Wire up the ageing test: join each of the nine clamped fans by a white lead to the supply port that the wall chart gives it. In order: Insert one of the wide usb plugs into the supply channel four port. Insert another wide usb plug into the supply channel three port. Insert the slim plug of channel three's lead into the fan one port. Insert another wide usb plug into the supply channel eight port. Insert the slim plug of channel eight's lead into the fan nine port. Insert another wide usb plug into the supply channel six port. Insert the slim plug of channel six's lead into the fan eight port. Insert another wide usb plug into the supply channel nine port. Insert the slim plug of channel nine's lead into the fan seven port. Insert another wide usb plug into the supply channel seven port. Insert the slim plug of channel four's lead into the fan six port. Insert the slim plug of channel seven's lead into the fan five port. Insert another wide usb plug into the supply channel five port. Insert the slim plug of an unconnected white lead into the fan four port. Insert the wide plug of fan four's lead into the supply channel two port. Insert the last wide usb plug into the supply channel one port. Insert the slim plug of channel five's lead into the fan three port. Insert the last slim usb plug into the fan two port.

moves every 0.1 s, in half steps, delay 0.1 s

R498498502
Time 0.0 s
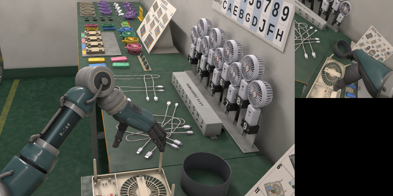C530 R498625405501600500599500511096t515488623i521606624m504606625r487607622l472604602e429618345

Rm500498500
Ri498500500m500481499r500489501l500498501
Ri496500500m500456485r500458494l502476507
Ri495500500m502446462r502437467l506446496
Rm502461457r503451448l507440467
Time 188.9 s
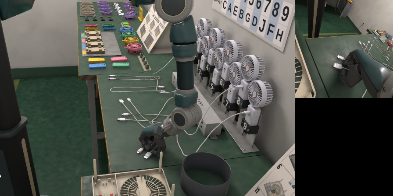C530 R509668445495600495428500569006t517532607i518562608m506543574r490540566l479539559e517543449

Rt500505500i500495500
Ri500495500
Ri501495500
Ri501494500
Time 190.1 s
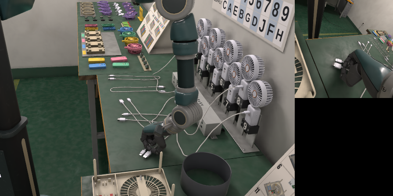C530 R509666445495600495428500569000t517538606i519552608m506543573r490540565l479539559e517541449

R498474502m500500498r500501498
R498474502m500500498r500501498l500500498
hold
R498494500
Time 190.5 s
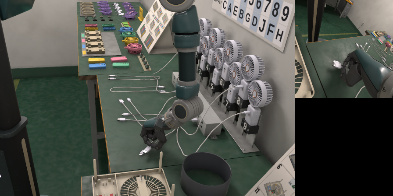C530 R509661445495600495428500569000t518538606i520552608m506543571r490541563l478539557e518536449

hold
hold
Rl501501500
R498500502500498500500
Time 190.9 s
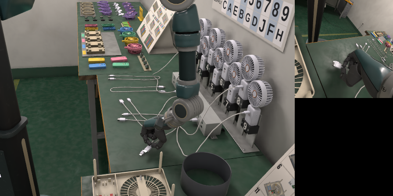C530 R509661445495600495428500569000t518538606i520552608m506543570r490541562l478539556e518535449

R503500506500486500500
R511498513500470500500
R520498524500450502500
R528498530500434502500
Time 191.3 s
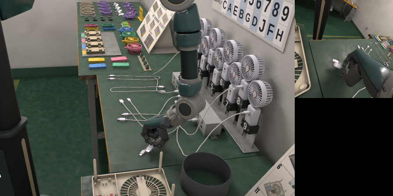C530 R511661446495600494418499557000t518538606i520552608m506543570r490541562l479540556e519535449

R532498531500426502500
R532498529498426502500
R532498529498426502500
R532498529498424502500
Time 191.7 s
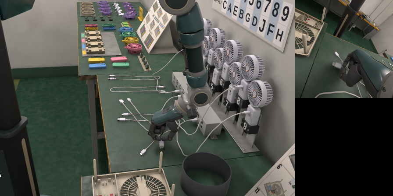C530 R518661453498600492400498507000t518538606i520552608m506543570r490541562l479540556e519536452

R532496529498424500500
R532498529496424500500
R532498529496424500500
R532498529498426500500r500500501
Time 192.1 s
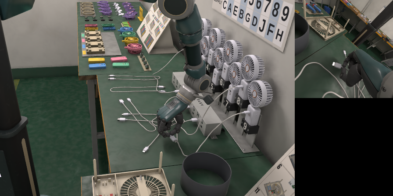C530 R525661459502600491412497453000t518538606i520552608m506543570r490541562l479540556e519540456

R532498529498426500500m500500501l500499501
R532500529498426500500
R534502529498424498500
R534502529498426498500
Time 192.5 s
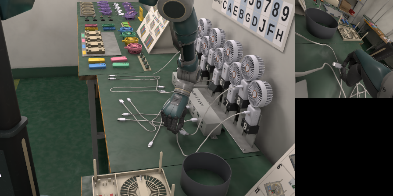C530 R533661466506599492449496414000t518538606i520552608m506543571r490541563l479539557e519542461

R536508529498430498500e498512524
R536512527498436498500
R530514523498454498500
R519514514498474498500
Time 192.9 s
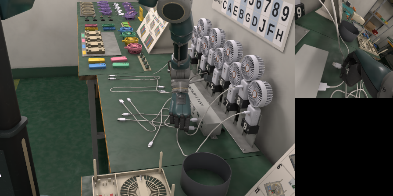C530 R541663472511599495497495400000t518538606i520552608m506543571r490541563l479539557e519545465

R510508505
R502502500
R498500498500500500500m500500499r500500499l500501499
hold
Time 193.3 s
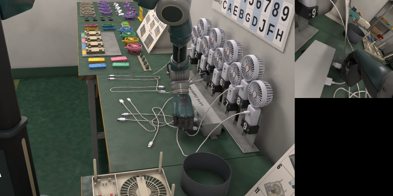C530 R544664474512599495504495400000t518538606i520552608m506543571r490541563l479539557e518547467

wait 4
R498498496
hold
hold
R496498498
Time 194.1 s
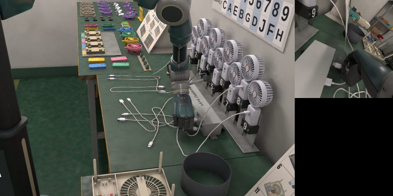C530 R544664474511599495504495400000t518538606i520552608m506543570r490541562l478540556e518547466

hold
R500498500502498498500
R502496504506494495500
R503496506506492495500
R504498504
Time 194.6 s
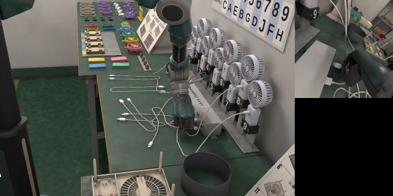C530 R544664474514599498507497400000t518538606i520552608m506543570r490541562l478540556e518546466

R504498500
R502498500
R502498500
R502498500
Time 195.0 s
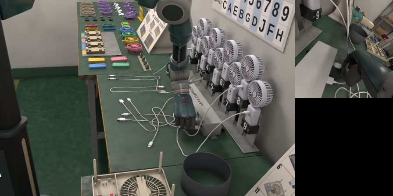C530 R545664475514599499508498400000t518538606i520552608m506543570r490541562l478540556e519546466

R502498500
R502498502
R504498502
R504498500
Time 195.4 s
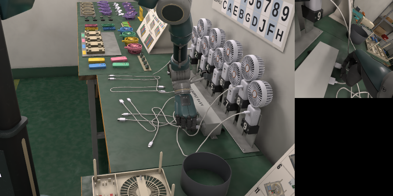C530 R546664475514599499508498400000t518538606i520552608m506543570r490541562l478540556e518546466

R506498501
hold
Rt501505497i501495497
Rt502506497
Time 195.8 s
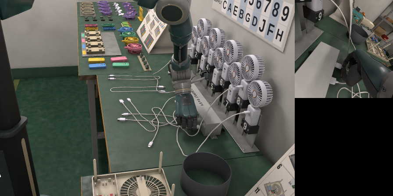C530 R547664475514599499508498400000t517538606i520552608m506543570r490541562l478540556e518546466

Rt502507497i501494497
R504498500t502507496i500493496
R510498503t502508496m500500499r500500499
R514496505t502509495i501492495
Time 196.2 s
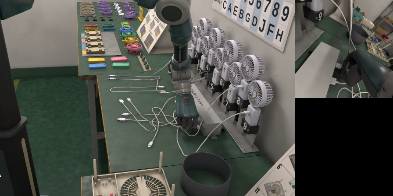C530 R547664476514599499508498400000t516538606i519552608m506543570r490541562l478540556e518546466

R516496505
R518496504t503510495i502491494l501500499
R518496502
R520496502t504511494i502489493m500501499
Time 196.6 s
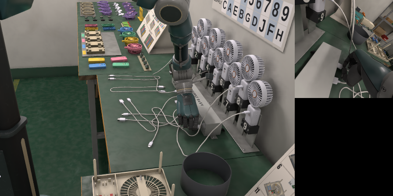C530 R548664476514599499508498400000t514539606i519552608m506543569r490541561l479540556e518547467

R520498504
R522498504t505512493i502488492r500501499
R522496506t505513493i502487491m500500499l500500499
R520496506
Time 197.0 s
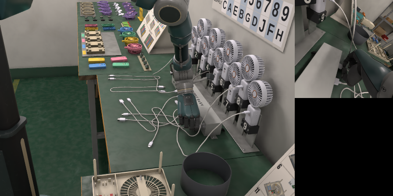C530 R550664476514599499508498400000t514539606i520552609m506544568r490541561l479540555e518548467

R518496506t505514492i502486490
R520496506
Rt506514491i503485489m500500499r500500499
hold
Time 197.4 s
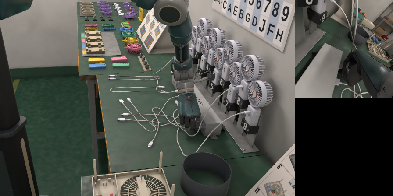C530 R550664476514599499508498400000t514540606i519553609m506544568r490542560l479540555e518548467

Rt506516490i504483488
hold
R500500502500500500500t506514491i504485489
R498498502500500498500t505504497i501496494m500500502r500500502l500500502
R498496502t504494499i499508498m500499504r499500503l500500503
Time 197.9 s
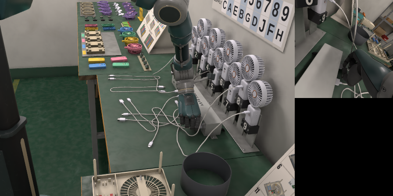C530 R550664476514599499508498400000t514540606i519553609m506544567r490542560l479540554e518548467

Rt503489502i498512500m500499505r499500504l500500503
Rt502487503i498512501m500499504r500500502
Rt502489503m500500502r500500502l500500502
R498494504t503492501i500502500m500501502
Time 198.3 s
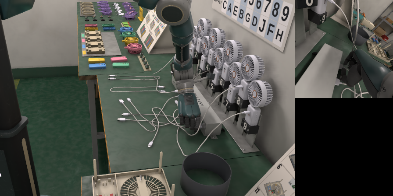C530 R550664476514599498508497400006t516532606i518564608m506543572r490541564l478540558e518547467

R494484501i500499500
R474470494500510498500r500499501l501499501
R448454480500526498500t500502499
R432456468500546498500t499504499r500499501
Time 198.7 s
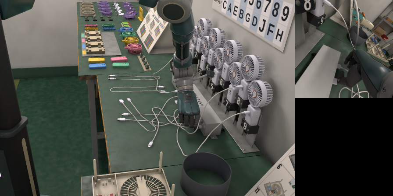C530 R548661476515599499505498400015t519525607i517565608m506544574r490541565l478540559e519544465

R433472464500564498500
R439488465500574496500t499505500i500497500
R447496467498578496500t499502500i500499500
R449500468498580498500t500505498i501494498m500500499r500500499l500500499
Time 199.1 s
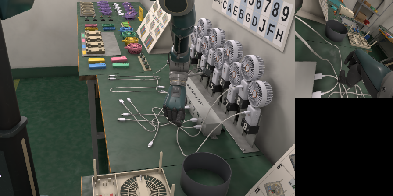C530 R534654469515599493464499407010t518529606i518565608m507544574r490540566l479539560e520538460

R450500470498580498500t500499500i500498500m500500501r501500500l500501500
R450500470498580498500t501502499i501496499m499500500r500500499l500500499
R453500468498580498500t501510496i502491496m500500497r500500498l500500498
R455500468498580498500t500501500i500499500m500500501r500500501l501500500
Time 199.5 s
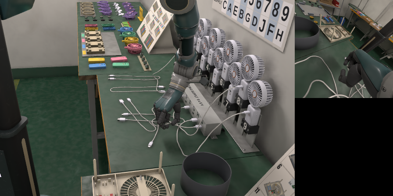C530 R524654462510598483418499443006t518531606i518561607m506544574r490540566l479539559e520536457

R455500468498578498500i499504502m500500501l500500501
R455502468496578498500t499495503m500500502
R455504468496578500500i499503501
R454512470498576500500
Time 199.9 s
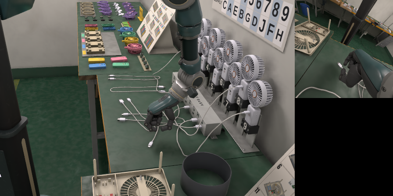C530 R514655455500598478400500498004t518533606i518561607m506544574r490540566l478539559e520532453

R458524470498572500500
R468532477498554500500
R485534491500526500500
R494526499
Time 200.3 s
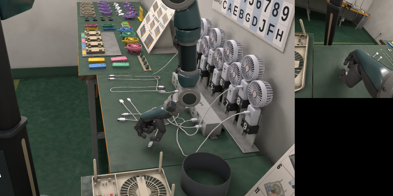C530 R506659450490597478410500543006t517532607i518562608m506544574r490540566l478539559e519534451

R496512502
R498502502
hold
hold
hold
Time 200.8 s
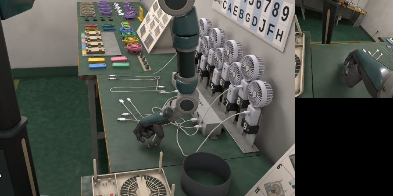C530 R505663449488597479413500548006t517532607i518562608m506544574r490540566l478539559e519538452

hold
R498498504
hold
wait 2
R503500510500496500500
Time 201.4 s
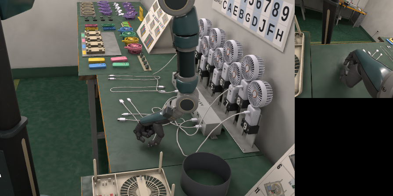C530 R505663450488597479412500548006t517532607i518562608m506544574r490540566l478539559e519538452

R512500521500490500500
R521500536500484500500
R528500547500480500500
R525500542500482500500
